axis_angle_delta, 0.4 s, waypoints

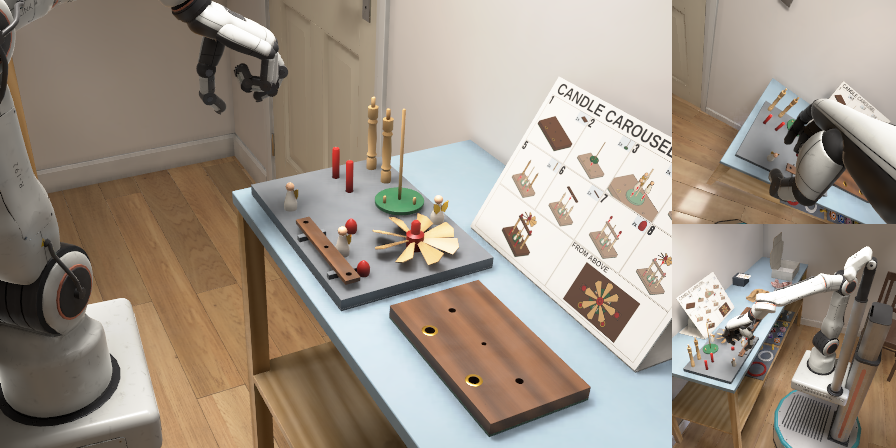R 427 313 1037, -2 0 -100, 100 0 -2, 31, tips 22 26 167, 24 95 157, 9 61 106, -14 57 94, -30 56 84. Base. Camera 129 -967 1609, 29 80 -53, 94 -34 0

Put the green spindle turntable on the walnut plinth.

position: 9.4 -3.4 0.0; rotation: 0.00 -0.98 -0.19 1.1; gripper: 1.3; thumb: 0.2 1.5 -1.3; index: 0.1 -0.7 0.0; middle: 0.0 0.0 0.0; ring: 0.0 0.0 0.0; little: 0.1 -0.1 0.1
base: 0.0 0.0 0.0
